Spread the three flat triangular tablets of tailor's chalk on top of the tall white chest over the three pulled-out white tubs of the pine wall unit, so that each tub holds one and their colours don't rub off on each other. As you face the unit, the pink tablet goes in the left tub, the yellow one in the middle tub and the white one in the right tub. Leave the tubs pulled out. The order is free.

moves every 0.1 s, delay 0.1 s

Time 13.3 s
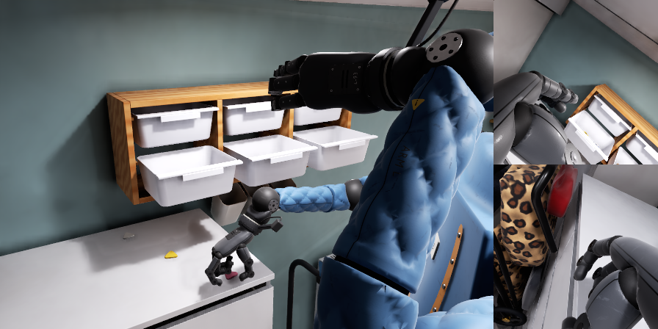C518 R489642459502598478403497478028t517516608i527577609m506544575r487540567e583606510 L525513390509528596600502490096t517513622i529394624m506393625r482393621e519566309

R502504537501509499500
R502505531501508498500
R502505525501507498500
R501505518500505499500
R501503512500503500500
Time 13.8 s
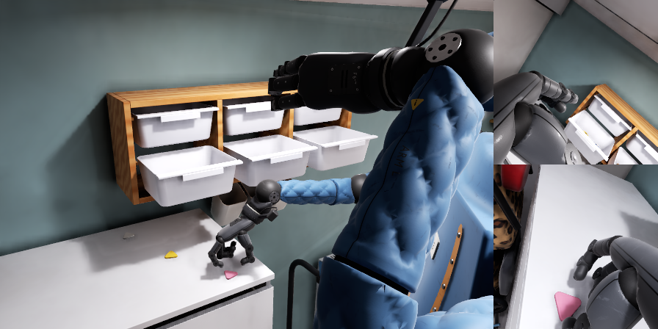C518 R490645477501598479400500493028t517516608i527577609m506544575r487540567e587605514 L525513390509528596600502490096t517513622i529394624m506393625r482393621e519566309

R501501506
hold
hold
R502498499
R501498498
R500500494
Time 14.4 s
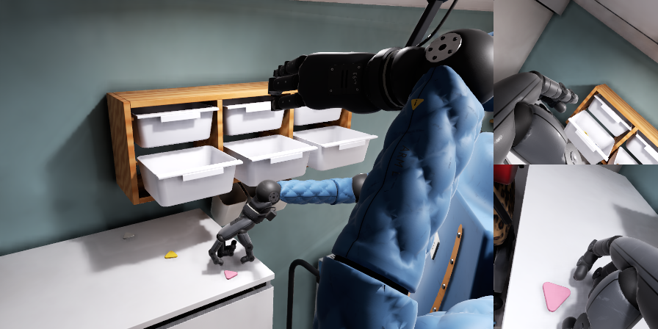C518 R490646480501598479400500495028t517516608i527577609m506544575r487540567e588605514 L525513390509528596600502490096t517513622i529394624m506393625r482393621e519566309

R499503488500500499500e493499496
R500505488e493500495
R500506492501499500500
R501507496
R501505498500500500500
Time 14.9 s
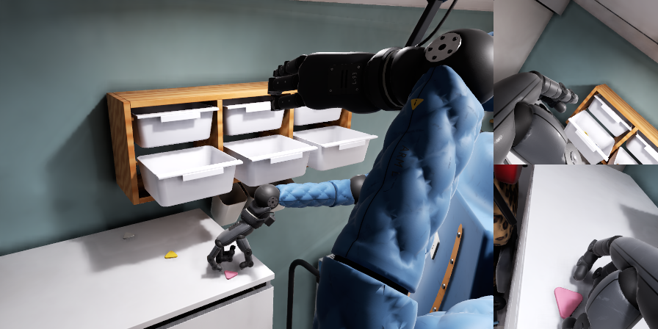C518 R489649475502598480400501494028t517516608i527577609m506544575r487540567e586606512 L525513390509528596600502490096t517513622i529394624m506393625r482393621e519566309

hold
hold
hold
R501500500
R502502500
R502504499
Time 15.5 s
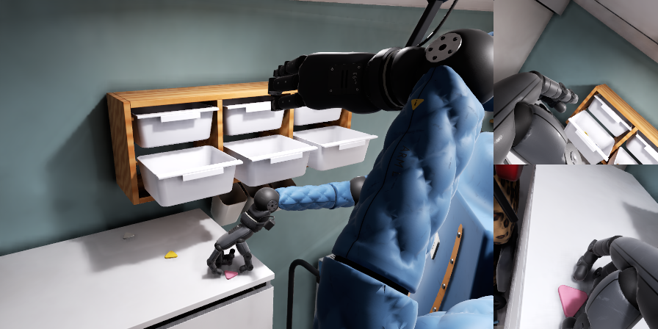C518 R489650475502598479400501494028t517516608i527577609m506544575r487540567e586606512 L525513390509528596600502490096t517513622i529394624m506393625r482393621e519566309

R501504500
R501505500
R502505500
R501499500
hold
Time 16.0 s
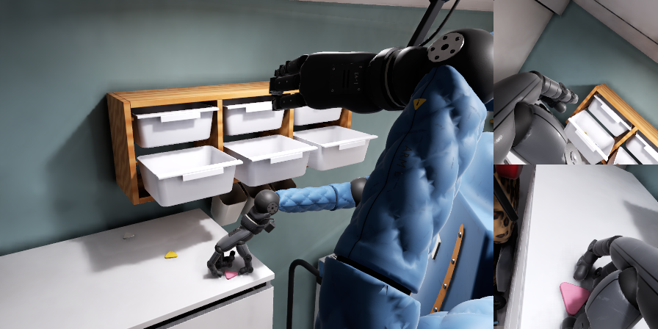C518 R489652475502598479400501494027t518516607i527577609m506544575r487540567e586607511 L525513390508528596600502490096t517513622i529394624m506393625r482393621e519566309

R501499499
hold
Rt499499500
hold
R502499500t500502500i500497500
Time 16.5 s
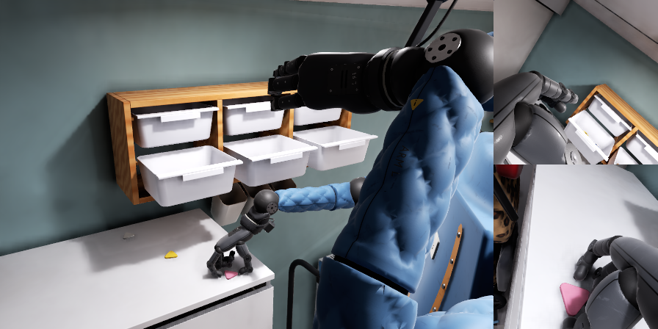C518 R489652475502598479400501494028t517516607i527577609m506544575r487540567e586607511 L525513390509528596600502490096t517513622i529394624m506393625r482393621e519566309

Rt500505500i499495500
R502500500
Rt500504500i500495500
Ri500495500
Rt500502500i500495500
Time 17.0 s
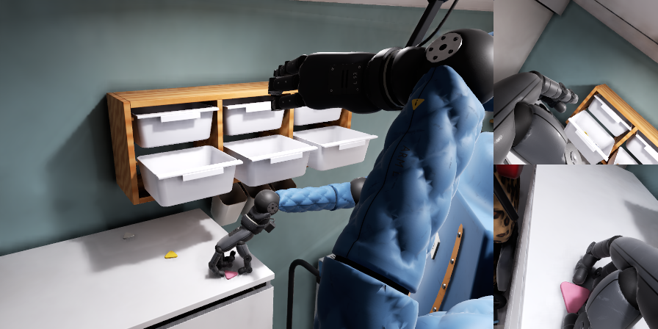C518 R489652475502598480400501494019t517521607i526569609m506544575r487540567e586607511 L525513390509528596600502490096t517513622i529394624m506393625r482393621e519566309

Rt500503500i500495500
Rt500501500i500499499
Rt500502499i500498498m500500498r500500498
Rt501505499i500495498m500500497r500500497
Rt500502500i500497499m500500497r500500497
Rt500502500i500496499m500500497r500500497
Rm500500497r500500497
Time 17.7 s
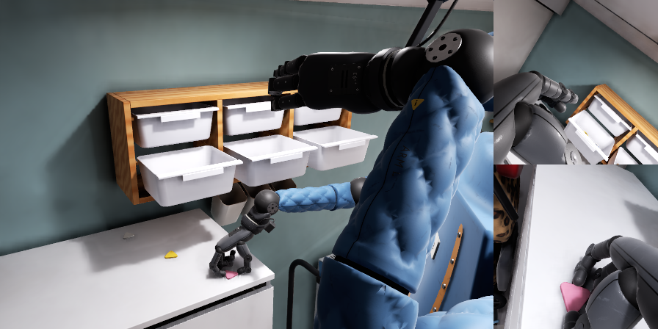C518 R489652475502598479400501494017t517523607i526568609m506544571r487540563e586607511 L525513390509528596600502490096t517513622i529394624m506393625r482393621e519566309

Rt500502499m500500497
hold
R501498500r500501499
R501491500
R502482500500501502500
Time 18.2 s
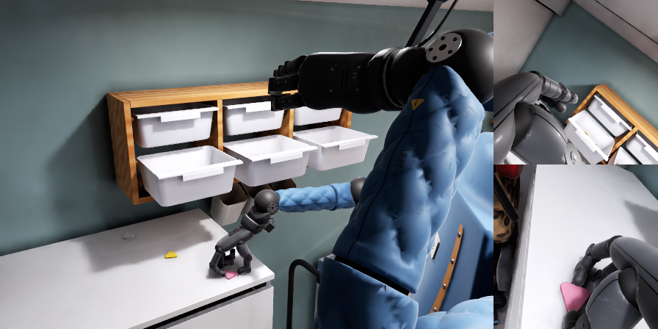C518 R489651475502598480400501494016t517523607i526568609m506544568r487541560e586606512 L525513390509528596600502490096t517513622i529394624m506393625r482393621e519566309

R504469500500503506500t500503499i499494498m500500498r500501499
R507460501501506510500
R509457503502508514500m500500497r500501498
R511457503502510515500m500501498
R511455504502511515500
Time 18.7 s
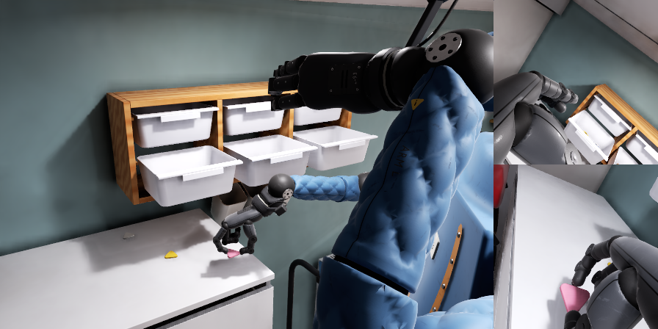C518 R491630477480596483402481507016t517523608i526568609m506544565r487543558e594605518 L525513390509528596600502490096t517513622i529394624m506393625r482393621e519566309

R511454504502511514500t501504499i500493498r500500499
R512452505502512512500m500500499r500500499
R513450507503512510500t501505498i500492497r500500499
R513448509502512508500e495488505
R513448510501512505500e489484505
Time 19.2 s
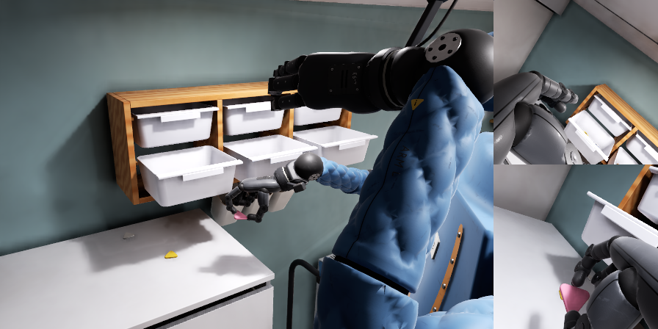C518 R496607480458591493411461525017t517523608i526568610m506545564r486543557e598604520 L525513390509528596600502490096t517513622i529394624m506393625r482393621e519566309

R512449514500511501500
R510451519498510498500
R507455527496510495500
R503460534494509492500t501503499i500494498
R499469540492507489500t501501499i500496498m500500501
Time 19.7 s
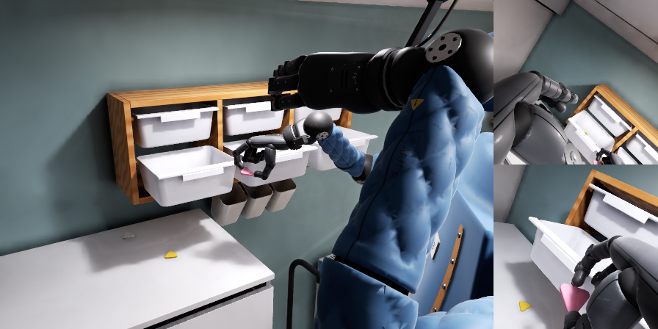C518 R501579494461592497418466546017t517523608i526568610m506545564r486543557e589590524 L525513390509528596600502490096t517513622i529394624m506393625r482393621e519566309

R496478543490505487500t500502499m500500502r500500501
R495487542490504487500r500499502
R494494538492504488500i500495498
R495498531493503489500t500503499i499494498
R496499525494502491500i500493497m500500499r500501499
